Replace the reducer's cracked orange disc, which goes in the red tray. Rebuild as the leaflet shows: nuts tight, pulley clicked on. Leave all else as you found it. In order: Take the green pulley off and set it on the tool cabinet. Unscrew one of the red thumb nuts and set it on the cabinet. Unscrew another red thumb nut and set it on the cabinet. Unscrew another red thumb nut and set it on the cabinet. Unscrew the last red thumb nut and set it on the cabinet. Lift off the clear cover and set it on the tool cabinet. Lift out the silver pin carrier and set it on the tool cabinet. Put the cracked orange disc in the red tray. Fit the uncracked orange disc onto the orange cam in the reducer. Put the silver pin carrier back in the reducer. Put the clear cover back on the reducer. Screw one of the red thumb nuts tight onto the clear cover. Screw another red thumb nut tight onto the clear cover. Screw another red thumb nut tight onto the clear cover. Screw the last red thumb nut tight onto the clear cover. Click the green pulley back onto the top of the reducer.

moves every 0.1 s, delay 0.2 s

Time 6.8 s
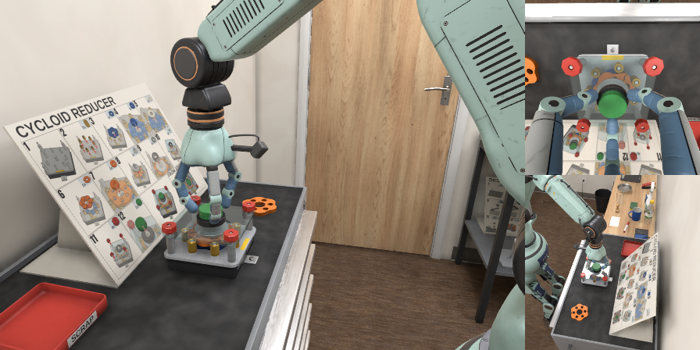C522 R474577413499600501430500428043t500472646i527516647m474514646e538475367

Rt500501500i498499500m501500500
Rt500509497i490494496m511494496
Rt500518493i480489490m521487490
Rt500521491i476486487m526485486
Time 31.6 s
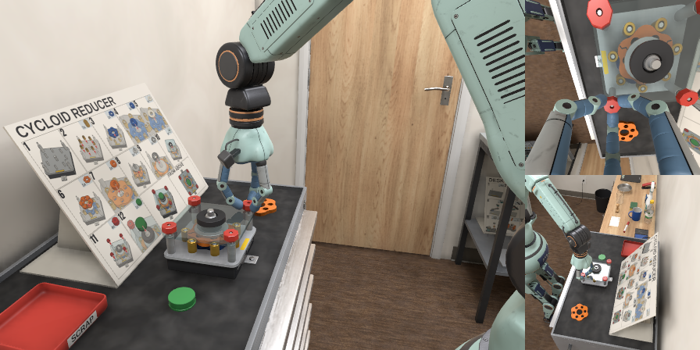C522 R491579423500600500416500554018t500483646i514509645m486509645e545473370

R501499500499446500500
R501500500499445500500
R500500501500446500500
R500499501500447500500
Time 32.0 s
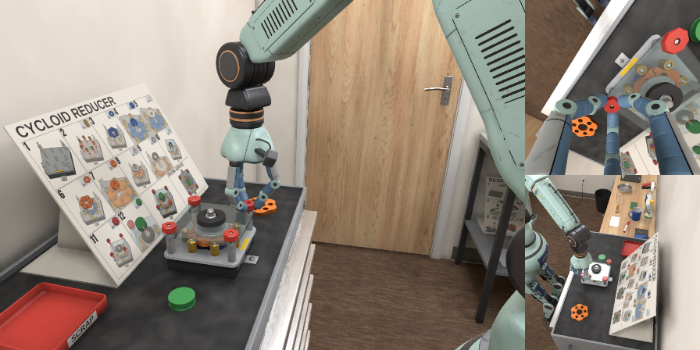C522 R491579423500600500403500476018t500483646i514509645m486509645e545473370

R500499500500446500500i475482481
R500500501500445500500
R500500501500446500500
R500499501500447500500
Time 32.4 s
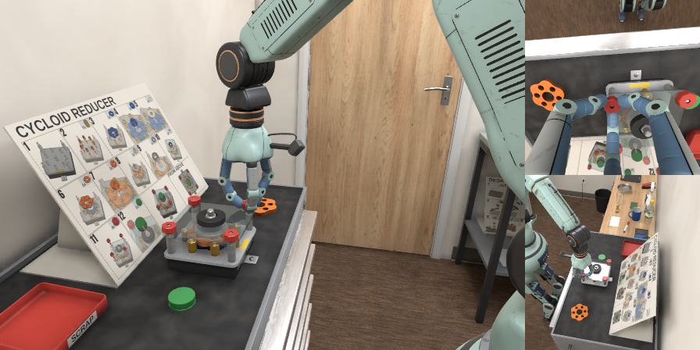C522 R491579423500600500442500419018t500483646i514509645m486509645e545473370

R500499501500446500500
R500500501500446500500
R500500501500458500500
R499499501500479500500i475482481m526481480
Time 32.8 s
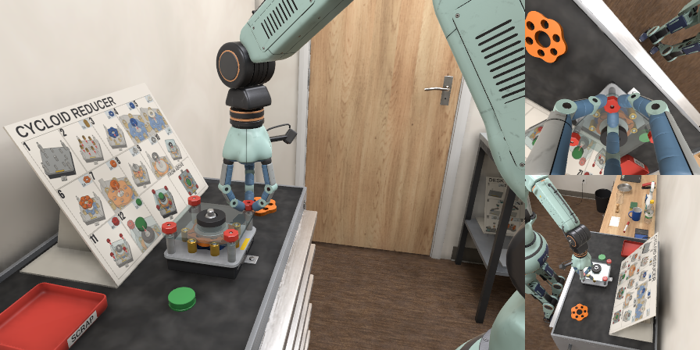C522 R491579423500600500517500402018t500483646i514509645m486509645e545473370

R499499500500494500500
hold
hold
R499500501500502500500t500512494i487490492m514490491
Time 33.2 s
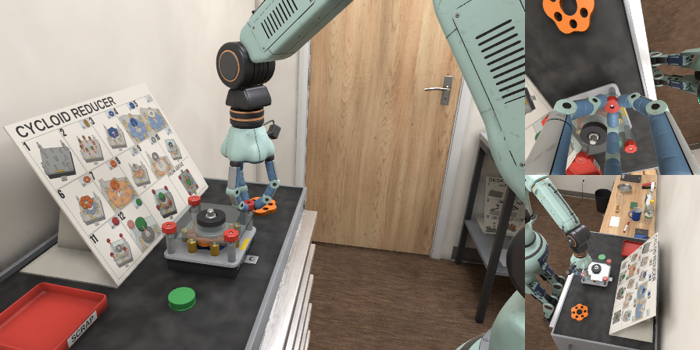C522 R491579423500600500545500411018t500483646i514509645m486509645e545473370

R499500501500504500500t500499500i499500500m501500500
R499500500500513500500t500498500i502501500m498501500
R500500500500524500500t500496500i503502500m497501500
R500500500500538500500t500495500i504503500m494502500
